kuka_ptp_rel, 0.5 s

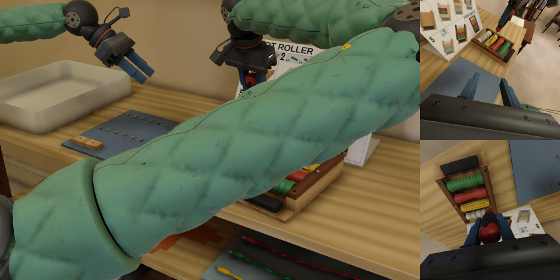R joints 124 44 -113 108 -83 77 67, 784 -191 235, 29 -2 -96, 11 99 1, 33. L joints 100 55 -86 120 106 -47 -6, 707 81 248, 26 -72 -64, -94 -34 0, 46. Torso joints 464. Base. Camera -125 -674 611, 75 50 -44, 56 -83 0

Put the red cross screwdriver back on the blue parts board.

R: PTP_REL {A1 -0.60, A2 0.19, A3 1.05, A4 1.14, A5 -0.39, A6 -2.86, A7 -8.23}
R: GRIP(0.0)
